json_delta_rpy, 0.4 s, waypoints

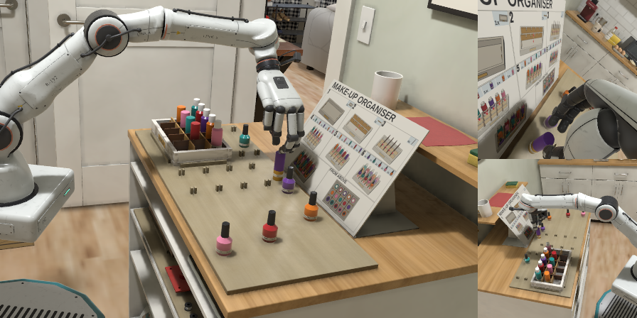R 768 163 122, -1 0 -100, 50 -86 -1, 34, tips 21 39 177, 34 94 178, 9 94 178, -14 57 94, -31 56 84. Camera 702 -1221 668, -3 92 -40, 99 7 8

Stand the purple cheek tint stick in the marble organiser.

{"arm": {"position": {"x": 0.2, "y": 0.1, "z": -7.5}, "rotation": {"roll": -0.1, "pitch": -0.3, "yaw": -0.1}, "thumb": {"thumb_x": 0.1, "thumb_y": 1.4, "thumb_z": 0.0}, "index": {"index_x": -1.0, "index_y": -0.9, "index_z": 0.0}, "middle": {"middle_x": 0.0, "middle_y": -1.0, "middle_z": 0.0}, "ring": {"ring_x": -0.1, "ring_y": -0.2, "ring_z": -0.5}, "little": {"little_x": 0.3, "little_y": 0.0, "little_z": 0.1}}}
